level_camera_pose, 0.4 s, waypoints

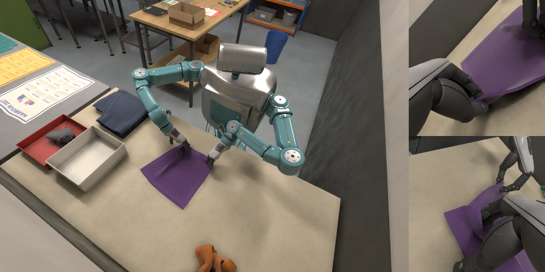R -76 861 593, -3 100 2, 88 4 -47, 74, tips 15 2 125, 21 91 126, 4 91 125. L 98 856 491, -11 98 -13, 62 18 76, 0, tips 16 -41 123, 20 -56 125, 5 -55 124. Base. Camera 1684, 6 79 61, 100 -7 0
R481715398497600502588504453074t500500500i500500500m500500500 L524714373489598487562518576000t500500500i500500500m500500500 B500500500

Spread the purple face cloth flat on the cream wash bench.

R483715398497600502588503453056t500510500i500491500m500491500 Lt501484494i500512495m500504498
